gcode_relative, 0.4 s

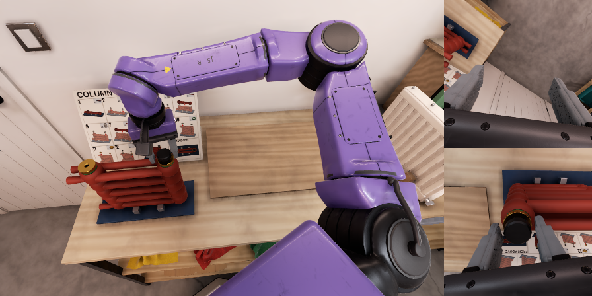R 459 -86 271, 0 0 -100, 27 96 0, 47. L 469 372 460, 0 0 -100, 0 100 0, 94. Base. Head -33 52. Camera 113 -41 695, 52 -34 -78, -54 -84 0

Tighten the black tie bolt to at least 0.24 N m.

T1 G91 G1 X0.6 Y0.5 Z-0.3 A0.1 B0.0 C8.0 S25.9
